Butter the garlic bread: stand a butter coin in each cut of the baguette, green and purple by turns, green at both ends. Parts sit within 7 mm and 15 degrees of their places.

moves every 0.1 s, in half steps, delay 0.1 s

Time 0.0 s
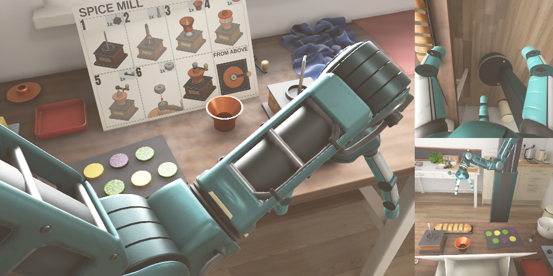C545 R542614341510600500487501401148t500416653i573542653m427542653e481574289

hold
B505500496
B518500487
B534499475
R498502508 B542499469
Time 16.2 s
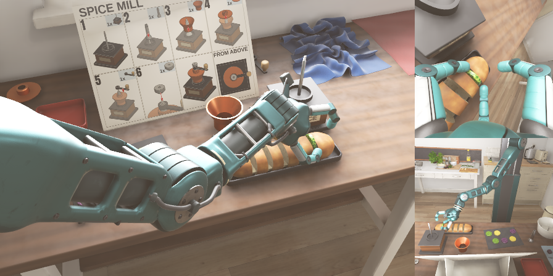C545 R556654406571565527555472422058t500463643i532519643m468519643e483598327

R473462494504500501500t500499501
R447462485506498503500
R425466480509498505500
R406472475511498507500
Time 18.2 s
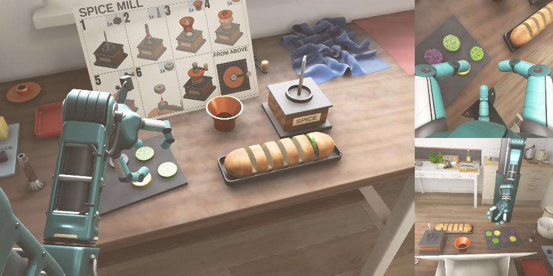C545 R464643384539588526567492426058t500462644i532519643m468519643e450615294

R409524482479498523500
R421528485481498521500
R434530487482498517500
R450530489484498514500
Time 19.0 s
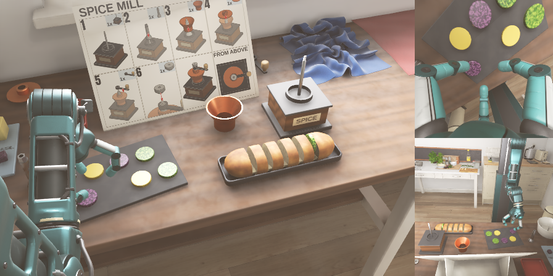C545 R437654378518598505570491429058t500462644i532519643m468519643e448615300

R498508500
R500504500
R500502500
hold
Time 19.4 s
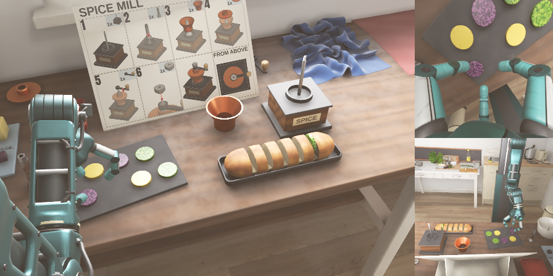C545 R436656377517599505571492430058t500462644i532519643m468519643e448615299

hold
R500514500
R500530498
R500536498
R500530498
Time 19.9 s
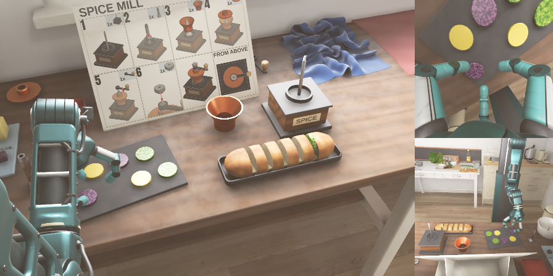C545 R436659377517599505570492430058t500462644i532519643m468519643e448615298

R500524500
R500518500
R500512500
R500508500t500502497i498499496m502499496
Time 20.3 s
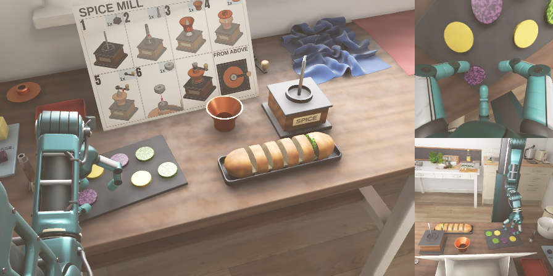C545 R436665377517598505571491430058t500462644i532519643m468519643e448615297

R500508500t500505492i496498493m504498493
R500508500t500505494i496498494m504498494
R500506500t500503496i496498497m504498497
R500504500m502499499
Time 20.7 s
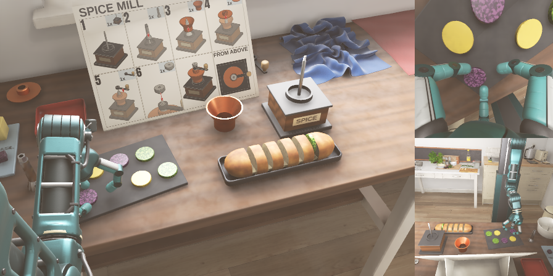C545 R436666377517599505571492430050t500467638i529517638m472516638e449615297

Rt500501499i498499499
Rt500501501i500500499m502499499
Rt500504501i494496496m508495496
Rt500510499i488493493m515491492
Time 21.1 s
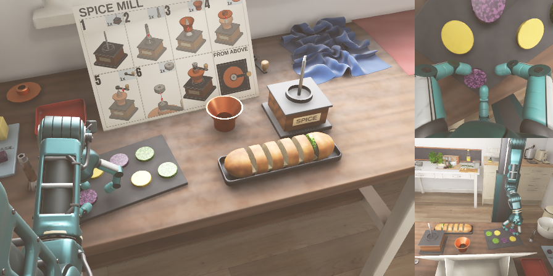C545 R436667377517599505571492430047t500467637i527515636m473516637e449615297

Rt500512497i487492493m516490491
R500496500t500510497i493496497m514492493
R500488500498500498500t500508497i501501502m510494495
R502474502501500496500t500507497i506504504m507496497
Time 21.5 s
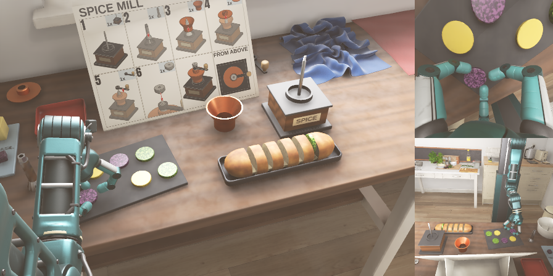C545 R436666377516599505571492430038t500466640i515509630m474515637e449615297

R508458503505500493500t500505497i508504504m504497498
R525446505510500486500t500504498i507504503m502498499
R542440508515500480500t500503498i505503502m501498499
R562442514521502473500t500502499
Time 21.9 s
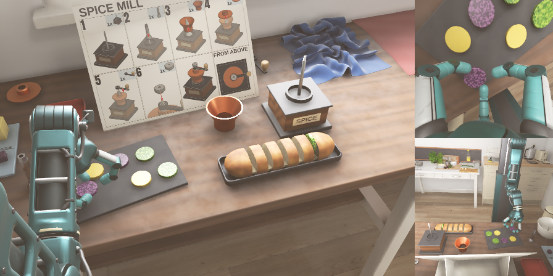C545 R438659378521597508570491429043t500466640i522513634m474515637e448615297

R577446518522502471500t500503499m503498499
R590452520522502469500t500505498i499499499m504497498
R596456521520502469500i498499499m504496498
R600464523518504469500t500506496i496498499m506495498
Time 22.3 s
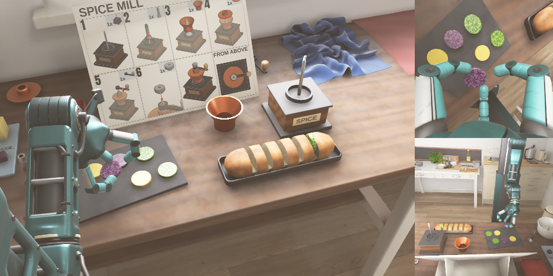C545 R454647382540589522567488427045t500466640i524514635m473515637e449616294

R602468524518504469500t500507495m506495498
R602476524516506470500m506495498
R604478524514506470500m508494497
R604482524510504472500t500507496i498499499m510493495
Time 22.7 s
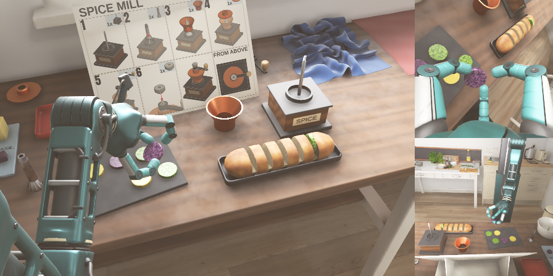C545 R475640387558576531562484423043t500467638i521512634m472516639e450616293

R606484526509504475500m510493495
R605488526507506475500m510493494
R607490528505506475500m510493495
R607494528501504476500
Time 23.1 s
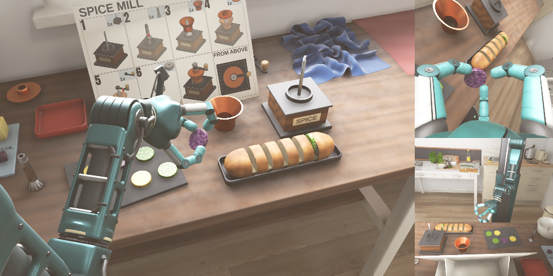C545 R497636392572562533556478420042t500467637i519511633m472516639e452615297

R607496528499504478500
R605500528497504478500
R605504528495504480500
R601508529494502483500
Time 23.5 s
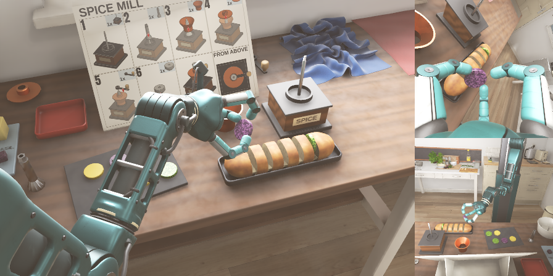C545 R519635397582549530549469419041t500467637i519511633m472516639e457614305

R595510527492502483500
R582516525492502485500t500506497m510493494
R569518521492500489500
R553522515493500493500
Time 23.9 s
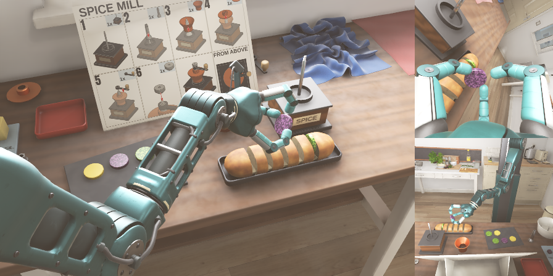C545 R539637403588540526543459420041t500467637i519511633m472516639e465610315

R540522513493500495500i501500500m509494495
R523522509495500497500m509494495
R513518504m509494495
R506512501m509494495
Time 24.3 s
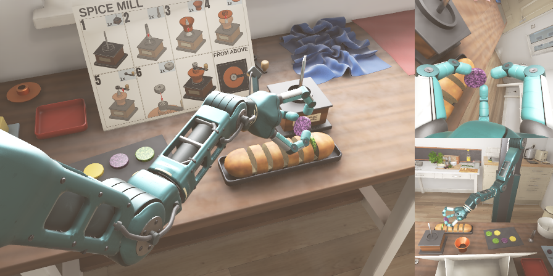C545 R548641405590537524541453421042t500467638i519511633m473516638e470606321

R502508500
hold
hold
R500500500
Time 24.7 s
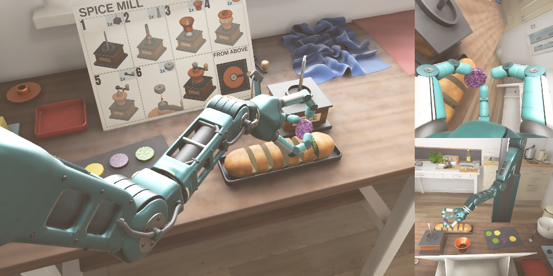C545 R549643405590537524541453422042t500467638i520511633m473516638e471606321

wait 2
R502512502
R502524502
R502526500
R500520500
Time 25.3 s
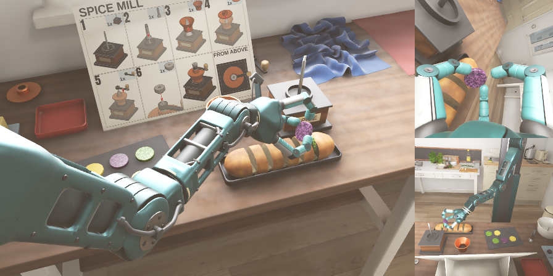C545 R550646406590537524541453422042t500467638i520511633m473516638e471606322

R498514500
R494510499m509493495
R492506497
R490506497500500502500
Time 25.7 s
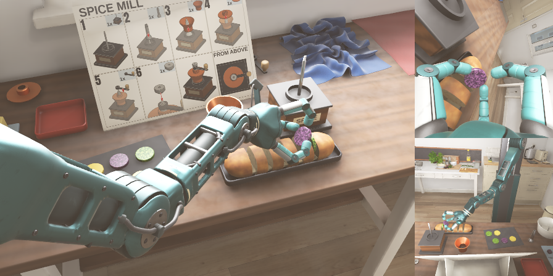C545 R549649405590537524541453421042t500467638i520511633m473516638e471605322

R490504497499500506500
R490506497497500510500
R494512499496500517500
R500516500495500523500
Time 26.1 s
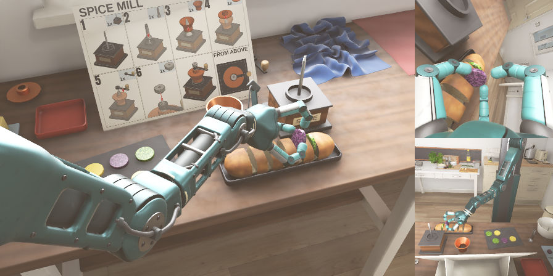C545 R547650405588541524542454422042t500467638i520511633m473516638e470606322

R502514502493500525500
R504512501493498525500t500506498m509493495
R504512501493500523500m509493495
R504506499495500519500t500505498m507495496
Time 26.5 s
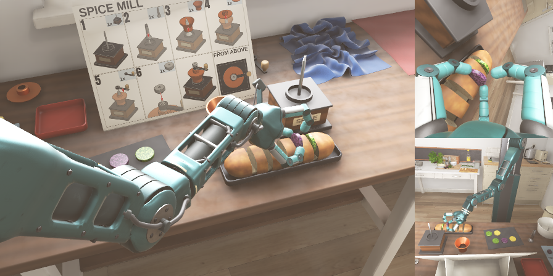C545 R547654405580556522550459424042t500467638i520511633m473516638e474604324

R502502500496500513500t500502499m502498499
R500500500497500508500t500500501m499500501
R500496500499500506500t500499502i501501500m498501503
R500494500t500498502i502501500m498501504
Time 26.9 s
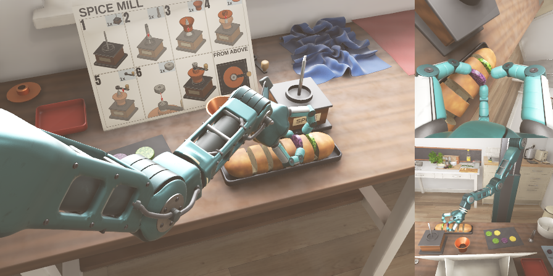C545 R547655405574564520554461425042t500466638i520511633m473516638e477601326

R502494500500500502500t500496504i507504503m496503506
Rt500498503i510506509
Ri510506509m498501501
Rt500499501
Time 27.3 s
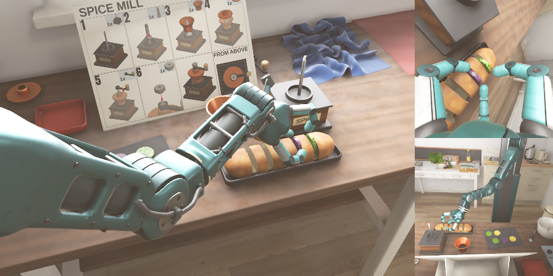C545 R548654405573566520555462425052t500463642i525515637m469518644e477601326

Rt500499501
R500492500t500500501m499500499
R498482500t500501500
R488470500502500502500t500500499
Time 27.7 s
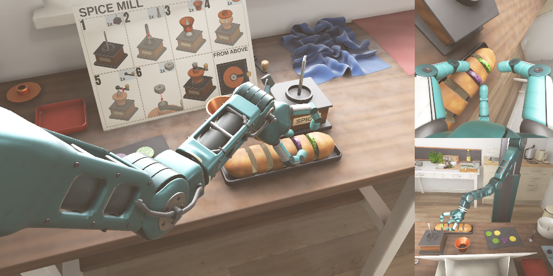C545 R548654405573566520555462425057t500463644i532518643m468518643e477601326

R472462502505502503500
R446462501511504507500t500499500
R423466500515504508500
R405474501516504512500
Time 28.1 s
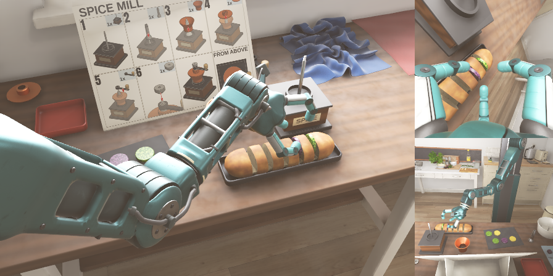C545 R542647405571566522555467423058t500463643i532518643m468519643e474604324

R397478502514504514500
R393486503511502519500
R394492505507502519500
R392498507503502522500
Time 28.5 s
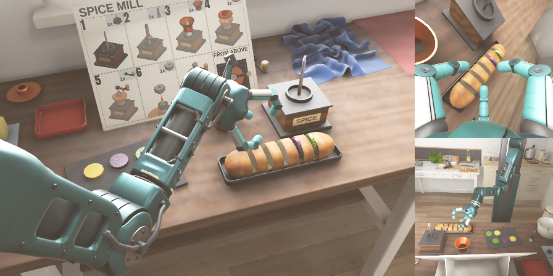C545 R521642406565571527555480419058t500462643i532518643m468519643e465609317

R392500507499502524500
R392504507496502527500
R392508507490502530500
R394514506486502530500
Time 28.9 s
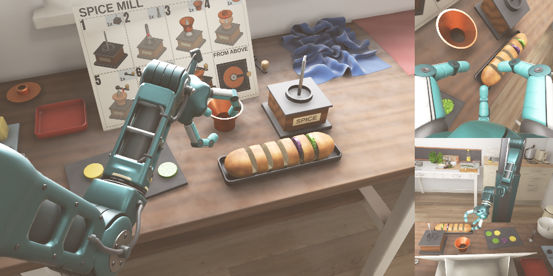C545 R499642407553581527557490418058t500462643i532518643m468519643e459610316

R400516508484502530500
R408522509482502531500
R418524507480502529500
R434526505481502525500
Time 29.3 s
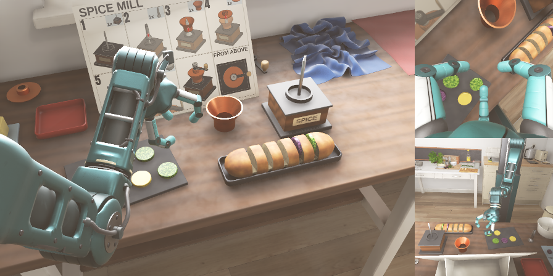C545 R478646408535592516557493418058t500462643i532518643m468519643e456609321

R448526503485502520500
R462528503486502516500
R474526504490502514500
R484524502
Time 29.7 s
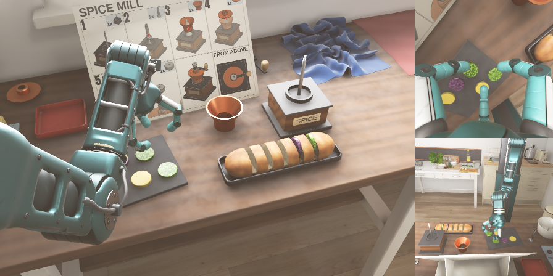C545 R466652408521598504557491418058t500462643i532518643m468519643e455606327

R492518501499500504500
R496512499
R498508500
hold
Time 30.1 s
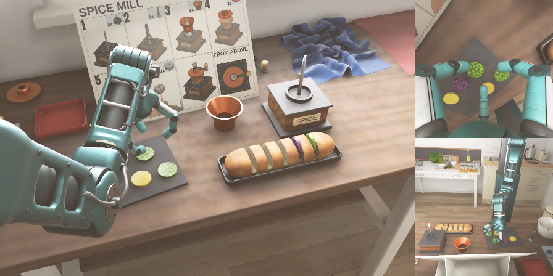C545 R463656408517598502557491418058t500462643i532518643m468519643e455605328

R500502500
hold
hold
R500514498
R499528494
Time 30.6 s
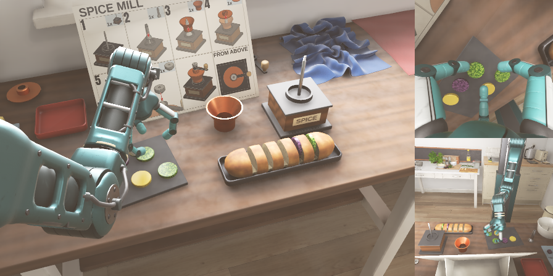C545 R463657408517598502557491418058t500462643i532518643m468519643e455605328

R499534492
R499530494
R500524498
R500520500
